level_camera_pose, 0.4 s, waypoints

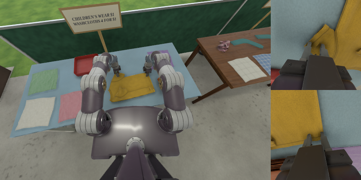R 120 826 572, 0 100 1, -22 -1 97, 32. L -188 826 568, 0 100 0, 21 0 -98, 32. Base. Camera 841, 0 91 42, 100 0 0
R530706393500600501478499597032 L453707392500600500521500402032 B500500500

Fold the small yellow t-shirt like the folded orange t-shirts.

R530707392500600501478499597016 L453707390500600500521500402017
